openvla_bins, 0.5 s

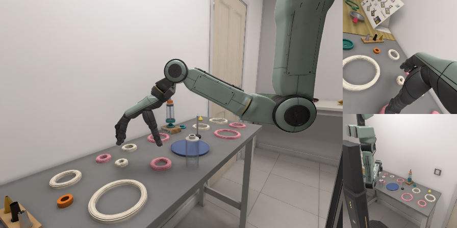R -109 92 545, -1 97 23, -99 -3 10, 115, tips 19 -13 148, 27 125 149, 5 126 150, -16 126 145. Camera 329, -3 -98 -22

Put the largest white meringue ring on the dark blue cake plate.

105 181 58 127 102 125 255 128 128 128 128 128 128 128 128 128 128 128 128
